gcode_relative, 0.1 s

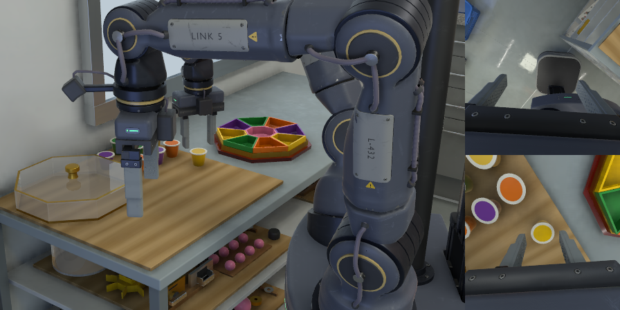R 389 -471 69, 0 0 -100, -87 -50 0, 52. L 386 199 265, 0 0 -100, 0 -100 0, 110. Base. Camera 202 1103 705, 6 -92 -39, -100 -7 2

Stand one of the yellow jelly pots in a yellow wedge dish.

T1 G91 G1 X-0.3 Y-0.2 Z-2.4
